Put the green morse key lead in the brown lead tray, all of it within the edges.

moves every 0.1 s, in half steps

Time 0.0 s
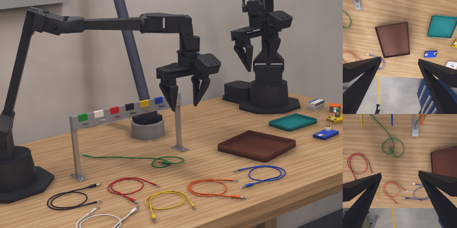C517 R504600592499600500579501562066 L555583620500600501579499562066

R502482500502500494500 L500484500496500500468
R498480496 L496488498496498502500
R491480488 L488494495498498504500
R474478471 L471506482500494508500
R455470452 L450522467505490514500
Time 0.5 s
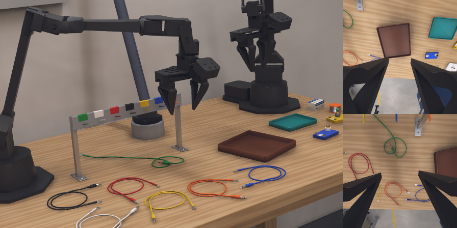C517 R502602590497600500578503562066 L553584619498600502577500563035

R434458431 L427540452511486519500
R415452412 L411554441513482523500
R403452401 L398562435517480527500
R396454393 L392564434518480529500
R396458393 L388566436520480529500
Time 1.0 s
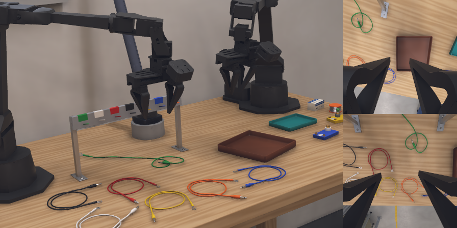C517 R485599572498600500578502562066 L536597608482597513568503573034

R396460391500502492500 L387566440520478529500
R403464401 L383570444520478529500
R413468412 L379574450520478531500
R428472434 L378578460518480531500
R445476453 L378580472518480531500
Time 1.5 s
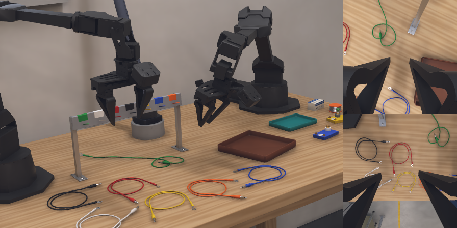C517 R469596555498600501578501562066 L514614598461589523555503584034

R462478470 L385574482516480529500
L397566489513482527500
L417548492511484521500
L440530493507488516500
L458510494503492512500
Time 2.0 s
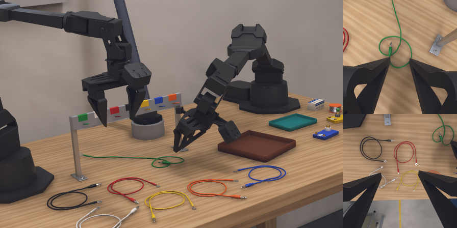C517 R466595552499600501579501562066 L498628597447580527545500589034

hold
hold
hold
L490484497
L484486501496498504500
L477492511496496506500
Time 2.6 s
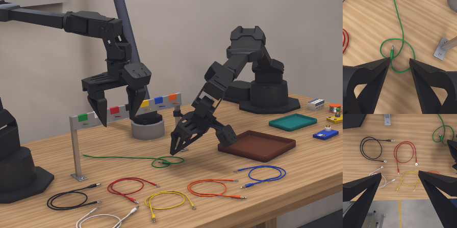C517 R466595552499600501579501562066 L496629597445579526544500590034

L461500526498494508500
L450496537499492512500
L448478533
L448478531495496510500
L453486527
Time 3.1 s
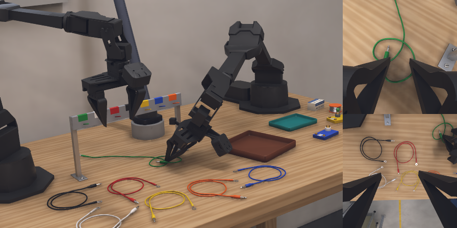C517 R466595552499600501579501562066 L492635601441577525538500592034

L455494526
L457496526
hold
L461496526
hold
